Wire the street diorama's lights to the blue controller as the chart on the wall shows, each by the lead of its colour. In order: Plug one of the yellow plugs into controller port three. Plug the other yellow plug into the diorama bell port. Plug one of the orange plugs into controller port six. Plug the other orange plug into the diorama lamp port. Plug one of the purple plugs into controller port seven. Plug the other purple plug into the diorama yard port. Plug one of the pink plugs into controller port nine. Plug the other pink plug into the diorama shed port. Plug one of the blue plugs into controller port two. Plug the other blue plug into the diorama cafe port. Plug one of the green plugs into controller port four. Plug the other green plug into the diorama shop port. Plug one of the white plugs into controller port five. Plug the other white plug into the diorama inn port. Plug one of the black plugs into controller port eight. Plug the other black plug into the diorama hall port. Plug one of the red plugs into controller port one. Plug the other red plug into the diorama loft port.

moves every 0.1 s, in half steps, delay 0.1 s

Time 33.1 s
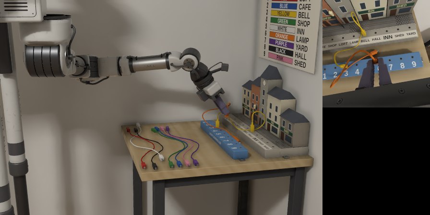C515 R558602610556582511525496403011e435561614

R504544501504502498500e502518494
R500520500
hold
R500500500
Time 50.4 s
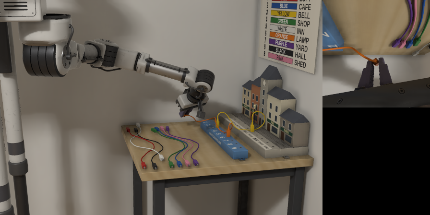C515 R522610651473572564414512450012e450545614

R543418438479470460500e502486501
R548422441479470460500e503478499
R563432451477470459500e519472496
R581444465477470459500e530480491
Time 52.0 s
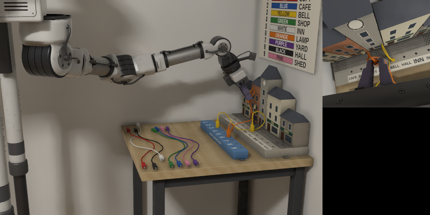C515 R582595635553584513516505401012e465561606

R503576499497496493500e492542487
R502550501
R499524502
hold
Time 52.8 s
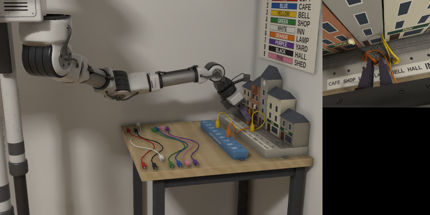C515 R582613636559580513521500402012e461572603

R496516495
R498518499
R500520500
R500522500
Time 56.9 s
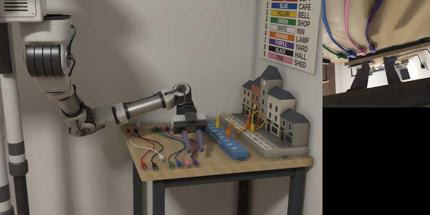C515 R527619565515559421598499518032e432601592

hold
hold
R501510498502500501487
R502518497504500501500
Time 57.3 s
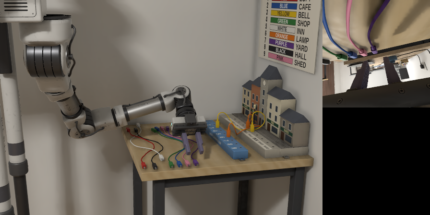C515 R527620564515558420598500518032e432602591

R502522497504500501500
R501522498
R500524500502500501500
R500520500
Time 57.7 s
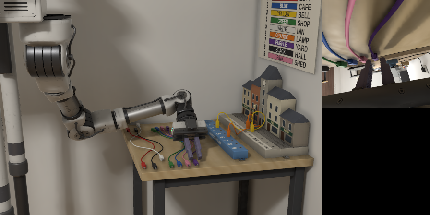C515 R527625564514560421598500518019e432603590

R500512500
hold
hold
R500500500500500500481
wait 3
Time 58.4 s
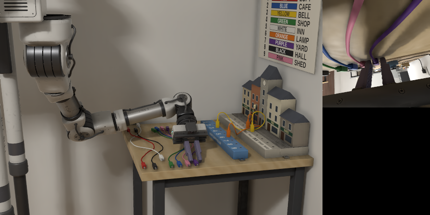C515 R527627564514561422598500518019e432603589

hold
hold
hold
hold
R502476501508506496500
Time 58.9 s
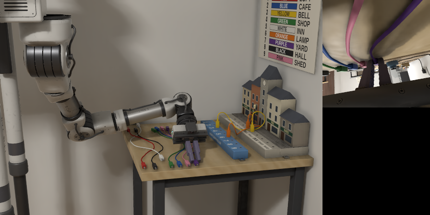C515 R527627564514561422598500518011e432603589

R505452503515512491500
R510442514524520485500e518456538
R517446525531526478500e525446545
R524458537535530475500
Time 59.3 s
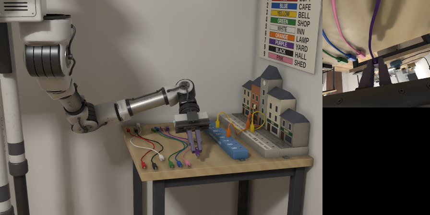C515 R529617566512570429599490506011e434598594

R527468542537532476500
R527476546538532475500
R526480548538530475500
R527482546538530475500
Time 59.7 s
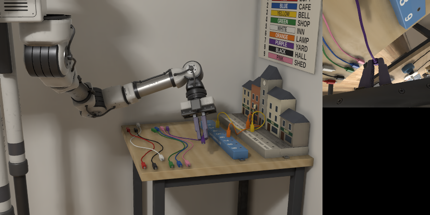C515 R535611575512585448594474478011e440587602

R527482546538530475500
R527482546537532476500
R525482545537532476500e501462520
R524484544538530475500
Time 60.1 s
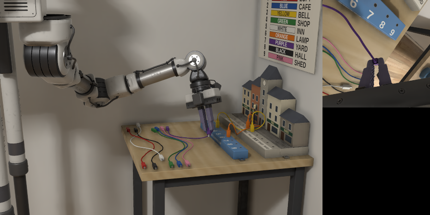C515 R540607585518593469579468449011e443579606

R524484544538530475500
R526484544538530475500
R527488542538530475500
R532492535538530475500
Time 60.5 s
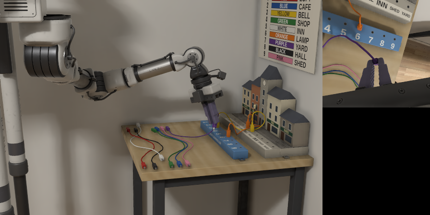C515 R546604595532594490559472424011e441573609

R540496531538530475500e489490505
R545504520538532475500
R547510512537530476500
R546522506533526479500
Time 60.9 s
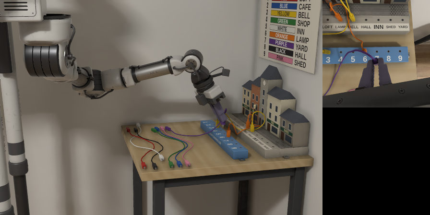C515 R555604600548587507535488407011e439572610

R540532505527522482500
R525538502515512488500
R509536501505504496500
R502522501
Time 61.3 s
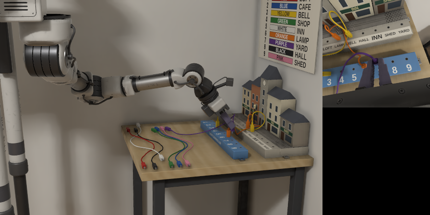C515 R562611601559580513521500402011e439576608

hold
hold
hold
R498506496
R497514493e497502501
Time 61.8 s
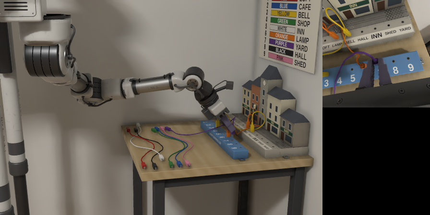C515 R562612601559580513521500402011e439578607

R499518494
R501518498
R500520500
R498520499
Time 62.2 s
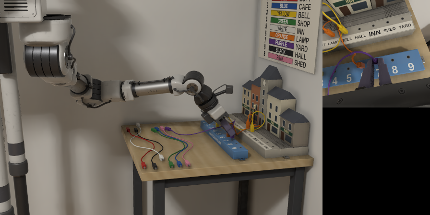C515 R561616600559580513521500402011e438579607

R500524500
R500530500
hold
hold
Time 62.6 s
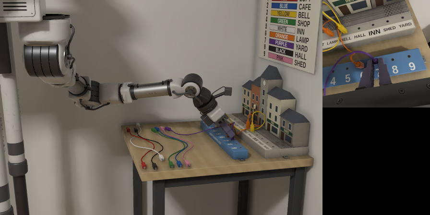C515 R561618600561578513521500402011e437581606

R500520500
hold
R500518500
R500510500
R500502500499500504510
R500500500
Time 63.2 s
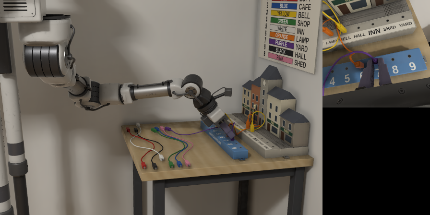C515 R561618600560579513521500402011e437581606

hold
hold
hold
hold
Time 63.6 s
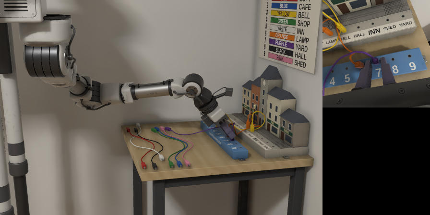C515 R561618600559580513521500402020e438580606

R497496498
R482478495
R466458494501500503500e477478513
R453444495506506513500
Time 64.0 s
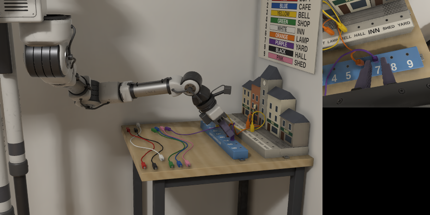C515 R559615599559580513521500402021e437580607

R447444501509514527511
R442458519514522538500
R440474537516526544500
R440492551516526549500
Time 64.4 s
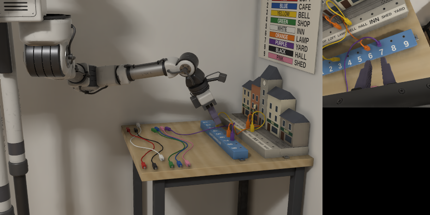C515 R547604602543589514508512401021e435568612

R444504559516526549500e518428517
R448510564517526547500
R450510565517524547500
R449510562517524547500
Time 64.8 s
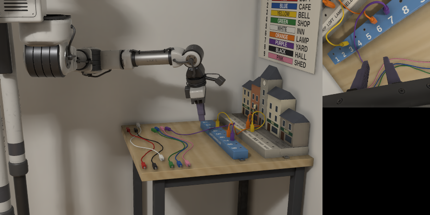C515 R535605615513597520483522404032e438553616

R451510564517526547500
R451512564517526547500
R452512562517526547500e528464497
R452512562517524547500e529468495
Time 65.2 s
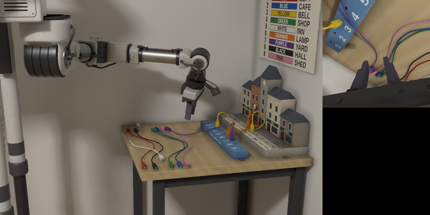C515 R524607629484593532457523413032e443545616

R454512563518524545500e525474495
R455518561518526545500e528484497
R457524558517526547500
R460536553517526547500
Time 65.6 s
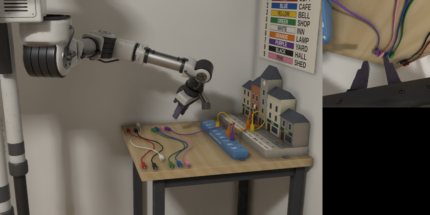C515 R514611643462579549435515426032e449539615

R464542548517524543500
R472540535512518532500
R482530524507512522500
R492516512
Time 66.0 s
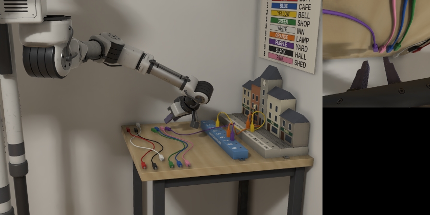C515 R507618652451560563422501438032e455542613

hold
hold
hold
hold
R497510498500504500487
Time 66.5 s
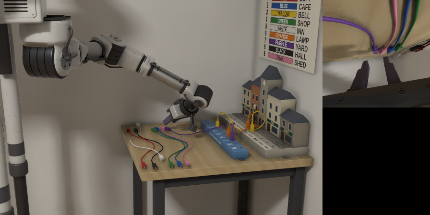C515 R507620653451559564421500439032e456543613

R494520498498508499500
R496524499497510498500
R497522501497510498500
R498522499498508499500
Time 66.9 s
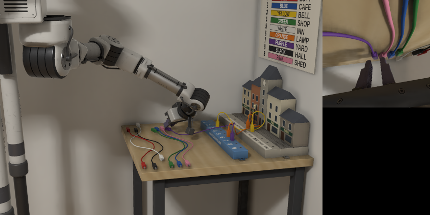C515 R506623653455560566417500444019e454544613

R500520500
R500512500e504502498
R500506500e508496498
R500504500500500500481e506498499
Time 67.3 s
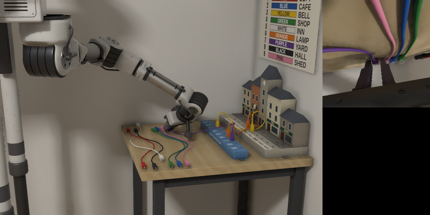C515 R506626653457560567416500446018e454545613

hold
hold
hold
hold
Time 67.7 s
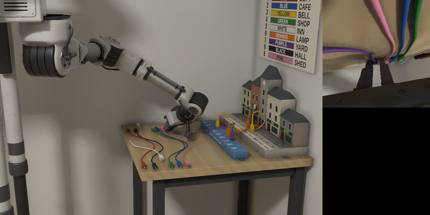C515 R506626652456560567416500446011e454544613

hold
hold
hold
R503474499497498493500
R509442497496494488500
